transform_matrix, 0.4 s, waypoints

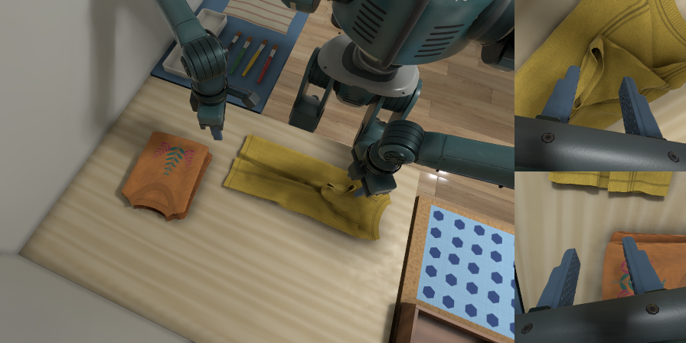R 348 -299 142, 0 0 -100, 94 34 0, 44. L 333 59 86, 0 0 -100, 85 53 0, 41. Base. Camera 628 -90 684, -35 -13 -93, -39 92 1
right matrix: -0.336 0.942 0.000 0.348 0.942 0.336 -0.002 -0.299 -0.001 -0.001 -1.000 0.142; gripper: 0.044
left matrix: -0.534 0.846 -0.002 0.333 0.846 0.534 0.004 0.059 0.004 0.000 -1.000 0.086; gripper: 0.041
base: 0.000 0.000 0.000

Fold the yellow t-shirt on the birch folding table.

right matrix: -0.336 0.942 0.000 0.348 0.942 0.336 -0.002 -0.299 -0.002 -0.001 -1.000 0.142
left matrix: -0.536 0.844 0.001 0.328 0.844 0.536 0.003 0.063 0.002 0.003 -1.000 0.077
